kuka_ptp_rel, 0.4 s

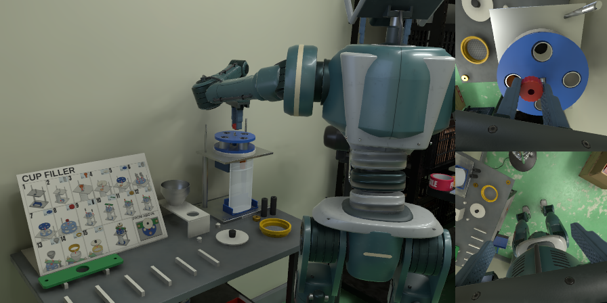R joints 144 17 -92 93 143 -100 81, 288 -12 674, 0 0 -100, 0 -100 0, 110. L joints 61 60 -50 78 74 -101 136, 499 444 344, 0 -1 -100, 83 56 -1, 29. Torso joints 496. Base. Camera -1115 185 705, 95 17 -27, 19 -98 3

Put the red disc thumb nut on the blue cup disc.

R: PTP_REL {A1 -0.05, A2 -0.03, A3 -0.03, A4 -0.07, A5 -0.03, A6 -0.01, A7 -0.05}
L: PTP_REL {A1 1.85, A2 -2.86, A3 -0.59, A4 -5.69, A5 -2.09, A6 0.04, A7 -1.96}
L: GRIP(0.2)
